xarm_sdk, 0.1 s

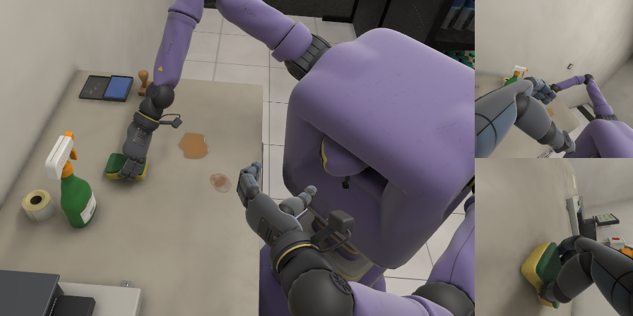R 543 -415 26, 41 -38 -83, 67 74 -1, 45, tips 17 11 106, 26 72 106, 7 72 106. L 481 14 334, -86 -40 -31, -43 90 1, 74, tips 17 5 106, 26 -85 107, 7 -85 107. Camera 791 218 797, -47 -46 -75, -74 67 6
right.set_servo_cartesian([542.9, -415.0, 25.7, -179.5, 33.5, 138.0])
right.set_gripper_position(458)
right.move_thumb(17.1, 11.4, 105.6)
right.move_index(26.3, 71.5, 106.5)
right.move_middle(7.2, 71.5, 106.5)
left.set_servo_cartesian([481.2, 14.0, 333.8, 178.2, -72.2, -153.0])
left.set_gripper_position(761)
left.move_thumb(17.0, 4.6, 105.8)
left.move_index(26.3, -84.9, 106.5)
left.move_middle(7.2, -84.9, 106.5)

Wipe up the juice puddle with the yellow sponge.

right.set_servo_cartesian([543.1, -415.9, 31.8, -179.5, 33.5, 138.0])
right.set_gripper_position(304)
right.move_thumb(17.1, 14.4, 105.6)
right.move_index(26.3, 67.5, 106.5)
right.move_middle(7.2, 69.4, 106.4)
left.set_servo_cartesian([481.0, 14.0, 333.9, 178.2, -72.2, -153.0])
left.set_gripper_position(762)
left.move_thumb(16.4, 4.7, 105.3)
left.move_index(26.3, -84.7, 106.4)
left.move_middle(7.2, -84.3, 106.5)
